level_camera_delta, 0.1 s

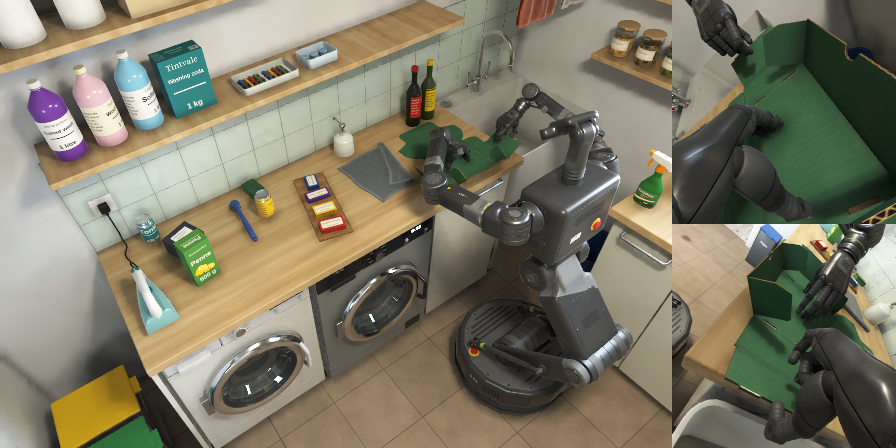R 659 1360 1796, -7 100 -4, -86 -8 -51, 32, tips 16 14 108, 16 78 108, 6 44 74, -10 40 66, -21 39 59. L 428 1385 1668, 1 100 2, -84 2 -55, 96, tips 15 9 123, 21 -106 124, 4 -106 125, -13 -107 121, -28 -104 102. Base. Camera 1401, -5 72 70, 100 8 0

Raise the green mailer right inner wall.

R483484489499500500496t499504498i501500500m500500500r500500500l500500500 L500509499498500502500t500498500i500499500m499498501r500500500l500500500 B500500500
